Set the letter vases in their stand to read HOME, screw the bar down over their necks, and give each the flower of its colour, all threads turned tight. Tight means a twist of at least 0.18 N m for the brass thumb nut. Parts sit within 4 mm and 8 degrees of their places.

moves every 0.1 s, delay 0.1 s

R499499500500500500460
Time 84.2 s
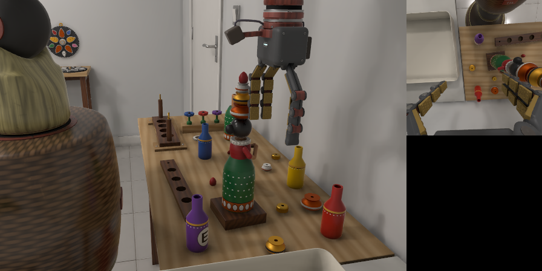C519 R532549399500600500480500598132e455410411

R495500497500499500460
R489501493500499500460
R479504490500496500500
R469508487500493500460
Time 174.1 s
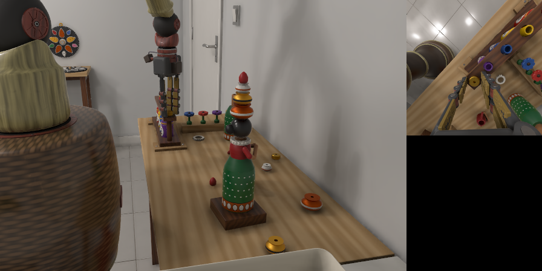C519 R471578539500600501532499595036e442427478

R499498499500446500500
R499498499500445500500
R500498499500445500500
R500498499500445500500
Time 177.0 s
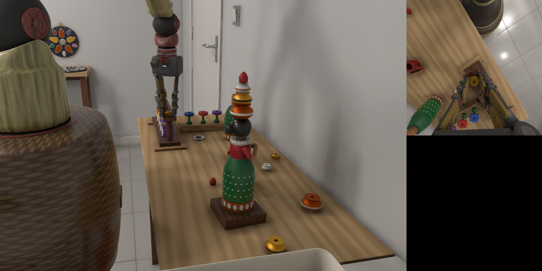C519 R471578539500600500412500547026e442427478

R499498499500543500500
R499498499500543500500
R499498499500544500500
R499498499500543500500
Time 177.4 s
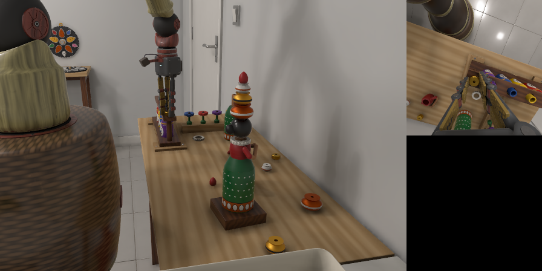C519 R471578539500600500459500591026e442427478

R499498499500538500500
R499498499500532500500
R499498499500526500500
R499498499500522500500
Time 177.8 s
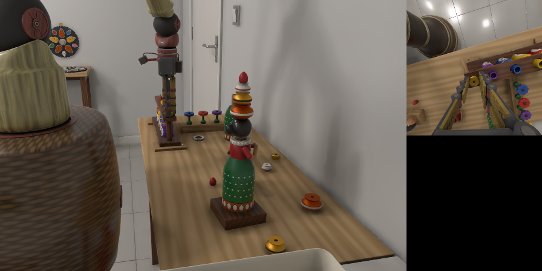C519 R471578539500600500511500599026e442427478

R499498499500518500500
R500498499500513500500
R500498499500508500500
hold
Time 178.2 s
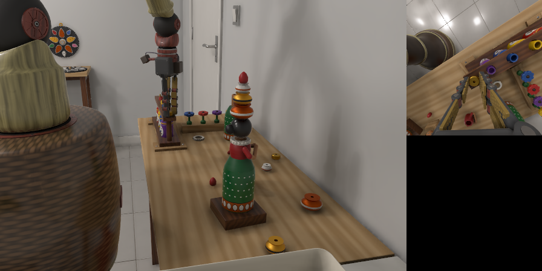C519 R471578539499600500531500595026e442427478

hold
R499498499500502499511
hold
hold
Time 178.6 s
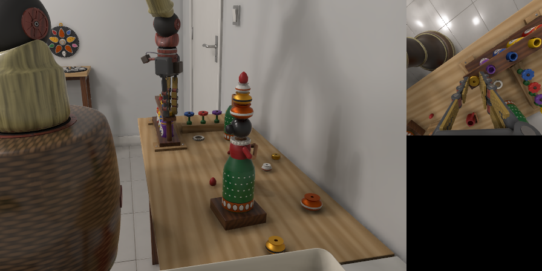C519 R471578539500600500532500595026e442427478

hold
hold
hold
hold
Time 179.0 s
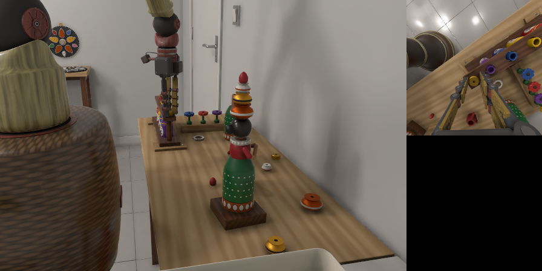C519 R471578539500600500533500594037e442427478

hold
hold
hold
R500490499
R500481498
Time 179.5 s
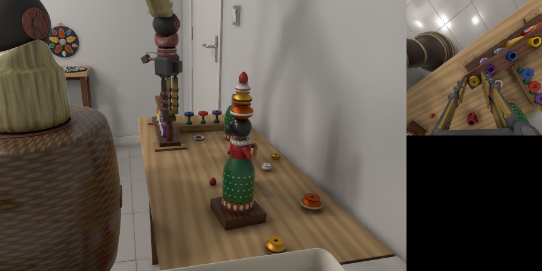C519 R471577539500600500534500594037e442427478

R503472497
R510472495500499500511
R528486491500497500500
R546504486499495499500
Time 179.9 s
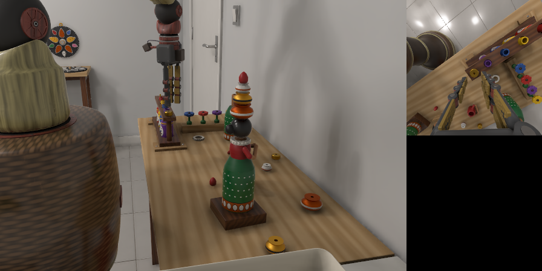C519 R477568537500600500532499595038e443422473

R557515483499492499500
R559516482500490499500
R558516481500488499500
R558515481500486499500
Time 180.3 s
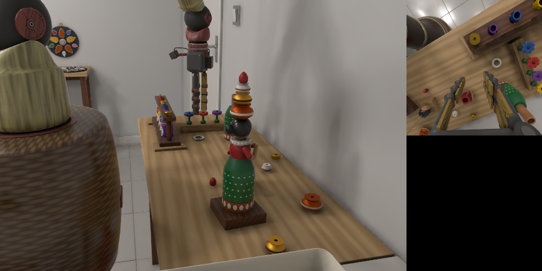C519 R502575530500600500518500598048e457429473

R558516481500484499500
R559517481500484498500
R559517481500485498500
R559516482500486498500
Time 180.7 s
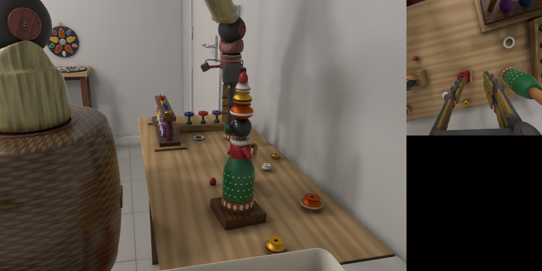C519 R528583522501600500495500600048e473438471

R559516482500488498500
R557516482500490498500
R551516484500493498500
R540516487500496498500
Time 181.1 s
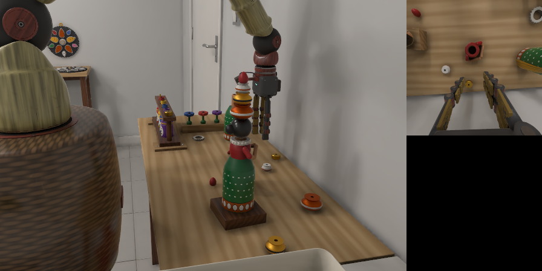C519 R553591515502600500480500598048e487451469

R522515492500497498500
R507514497
R499509500
hold
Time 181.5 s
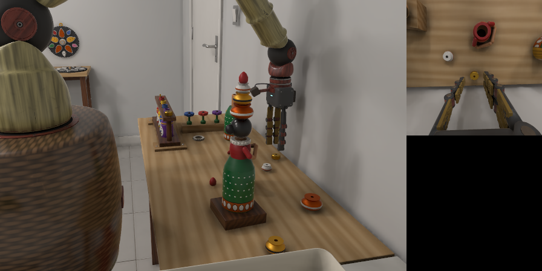C519 R559598513503600500478501597048e492457469

R499498499
hold
R500499499
R500503499501500500500
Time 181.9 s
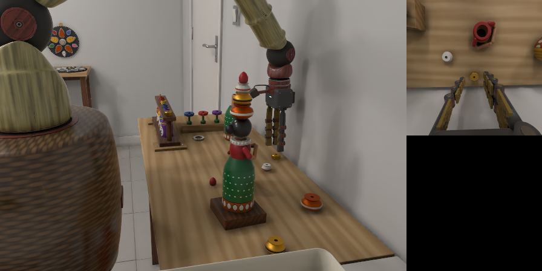C519 R559598513503600500478501597048e492457469

R500508499
R500512499
R500514499500500500474
R499513498
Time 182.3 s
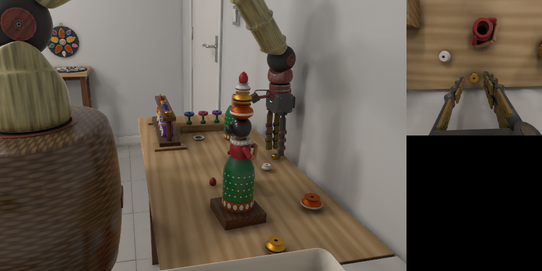C519 R559603513503600501478500597048e493461470

R499509499
R500504499
R499500499
hold
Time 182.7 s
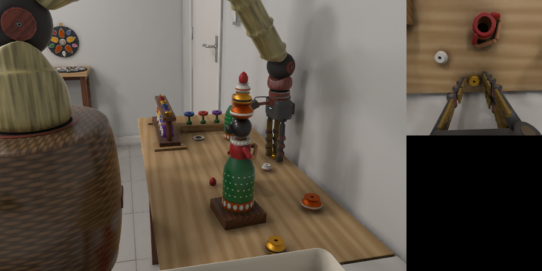C519 R560606513503600501478500597033e494463470

hold
hold
hold
R500498499501500500494
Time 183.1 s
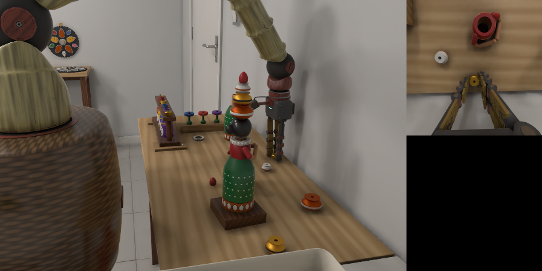C519 R559606513503600501478500597027e494463470

hold
hold
hold
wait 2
R499490499500499500490
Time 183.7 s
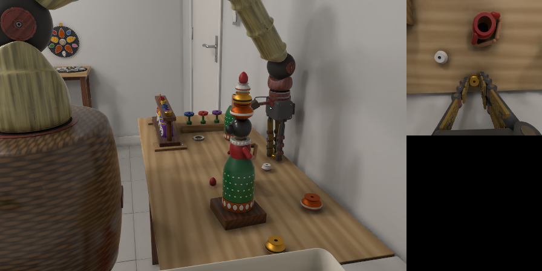C519 R560606513503600501478499597027e494463470

R497483501500498500500
R488478508500494499500
R477479515500488500500
R466479524500482500500
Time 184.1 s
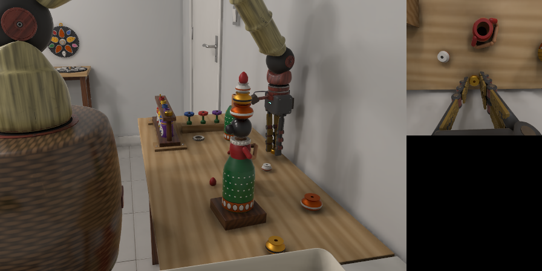C519 R556600515504600502471500596026e489456471

R458480530500477501500
R455479533500471501500
R455478532500465501500
R458479530500461501500
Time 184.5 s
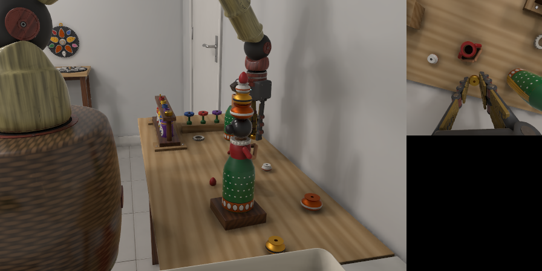C519 R538592529503600502437500577026e478448477

R461481528500459501500
R465484526500458501500
R468485524500458501500
R471487522500459501500
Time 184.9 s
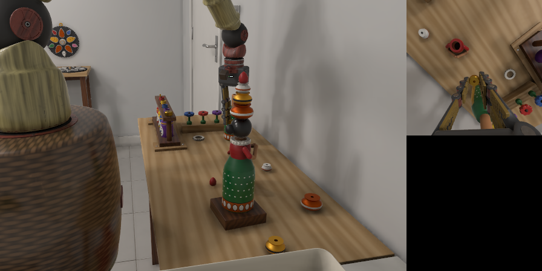C519 R522584541501600503403500526026e469443481

R472488522501459501500
R473488522501458501500
R474489521500458501500
R475489521500458500500
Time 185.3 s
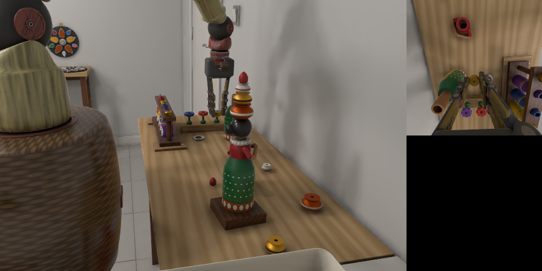C519 R510580551498600503407499464026e463441485

R475490521500458500500
R475490522500458501500
R475491522500459501500
R475492523501459501500
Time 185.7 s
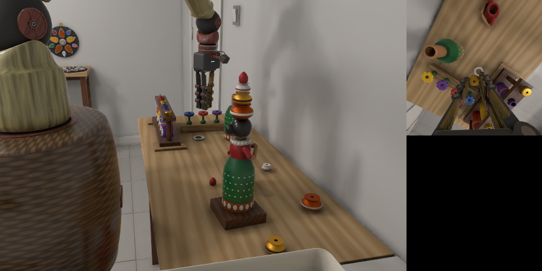C519 R499577562497600500447499415026e457442491

R474491524501458501500
R473491525500458500500
R471492527500458500500
R469493530500458501500
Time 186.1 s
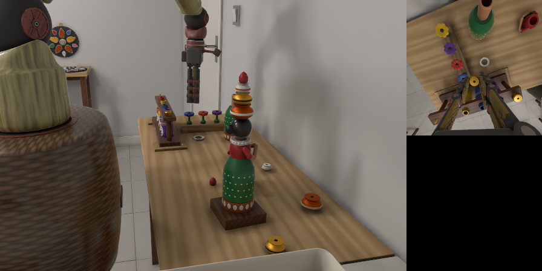C519 R488574573497600498507498400026e451444497

R467491534501459501500
R463491537501461500500
R461491540501463500500
R460491542500468500500
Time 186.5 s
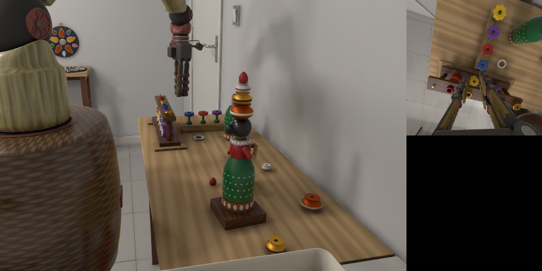C519 R473571589498600497563498422026e443449505

R461492540500474501500
R466495534501480501500
R474499526501485500500
R486505513501491500500
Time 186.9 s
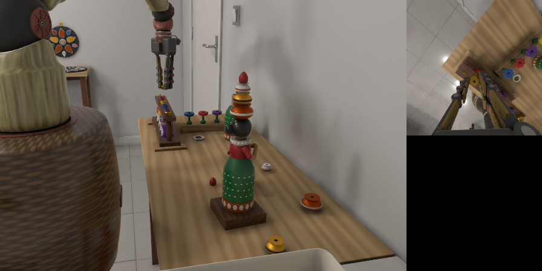C519 R458569606499600495587498451026e435458514

R495510503501496501500
R500508497501499501500
hold
hold
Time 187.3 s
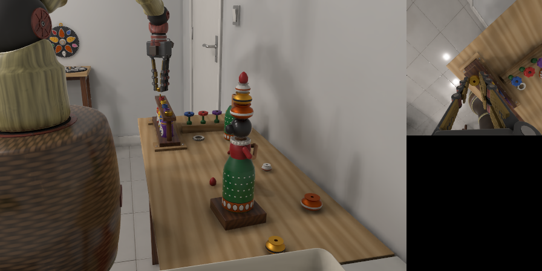C519 R455573608499600496590499456026e435461515

hold
hold
hold
R499500499501500500500
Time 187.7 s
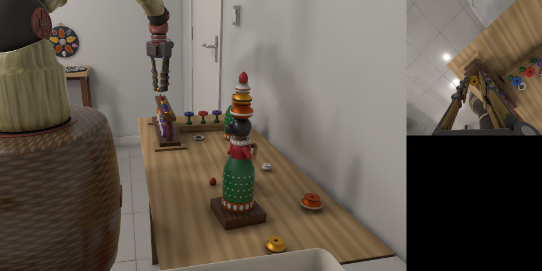C519 R455573608499600496590499456026e435461515

R499501499502500500500
R499502499
R499501499
R499502498
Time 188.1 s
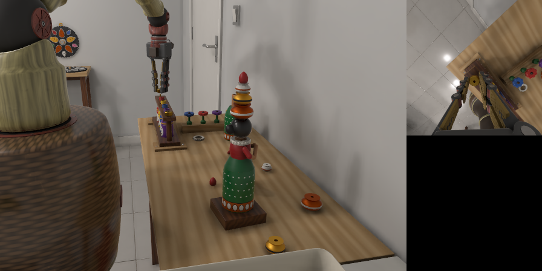C519 R455574608499600498590500456026e435461515

R499502499
R499502499
R499501498
hold
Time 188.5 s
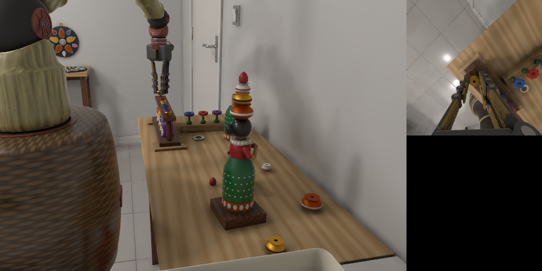C519 R455576608499600498590500456026e435462515

hold
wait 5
R499499498
R499501498
R499502498
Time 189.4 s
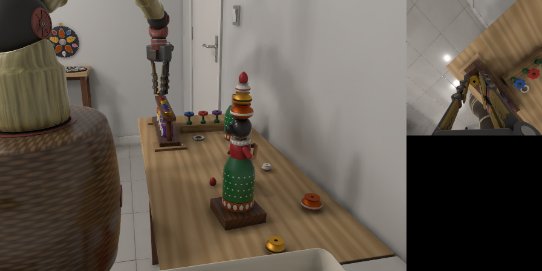C519 R455577608499600498590500456026e435462515

R499501499500502500500
R499500499500512500500
R499500499500526500500
R499500499500541500500
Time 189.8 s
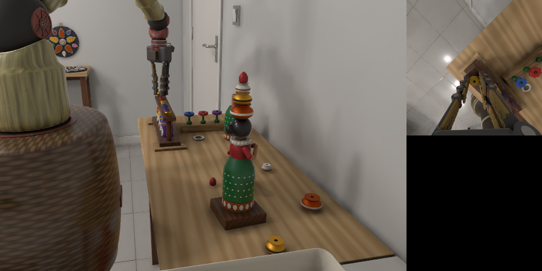C519 R455577608498600498584500445026e435462516

R499500499501553499500
R499500499501559499500
R499500499501560500500
R499500499501560500500
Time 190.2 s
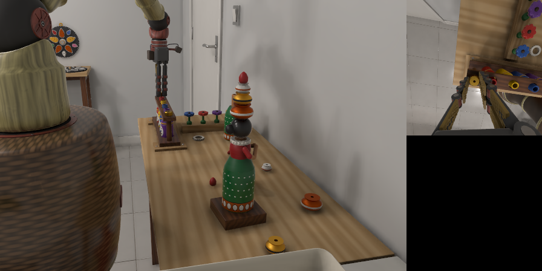C519 R455577608498600500520500402026e436461515

R499500499501560500500
R499500499501560500500
R499500499501560500500
R499500499501560500500
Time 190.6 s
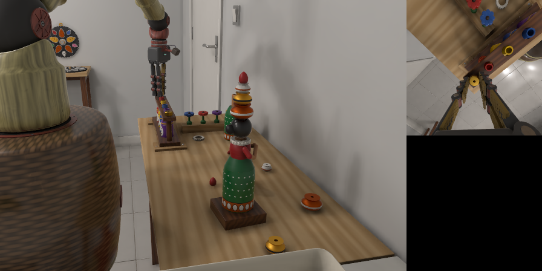C519 R455577608498600502436500423026e435460514

R499500499501560499500
R499500499501560499500
R499500499501560499500
R499500499501560500500
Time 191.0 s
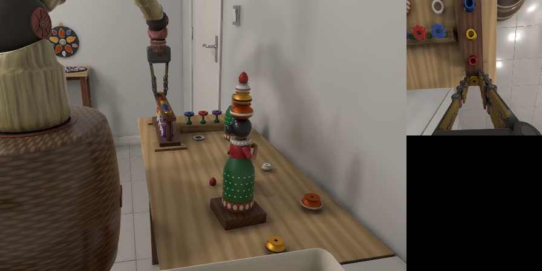C519 R455578608501600503400500503026e435460514

R499500499501560500500
R499500499501560499500
R499500499501560499500
R499500499501560499500
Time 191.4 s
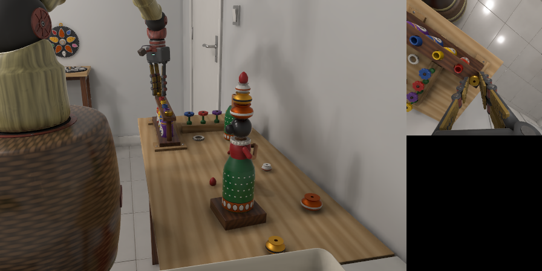C519 R455578608502600501440500580026e434460515

R499500499501560500500
R499500499501560500500
R499500499501560499500
R499500499501560499500
